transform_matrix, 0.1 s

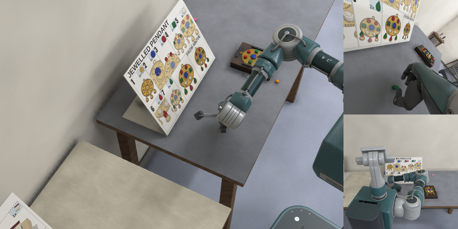R 479 10 24, -1 -1 -100, 58 -81 0, 15, tips 17 26 107, 17 68 108, 6 43 74, -10 40 66, -22 39 59. Base. Camera -24 870 1471, 38 -44 -81, -78 -62 -3
matrix: 0.814 0.581 -0.007 0.479 0.581 -0.814 -0.009 0.010 -0.011 0.003 -1.000 0.024; gripper: 0.015; thumb: 0.017 0.026 0.107; index: 0.017 0.068 0.108; middle: 0.006 0.043 0.074; ring: -0.010 0.040 0.066; little: -0.022 0.039 0.059
base: 0.000 0.000 0.000

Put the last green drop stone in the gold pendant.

matrix: 0.814 0.580 -0.002 0.478 0.580 -0.814 -0.004 0.015 -0.004 0.002 -1.000 0.013; index: 0.018 0.068 0.108; little: -0.022 0.039 0.060
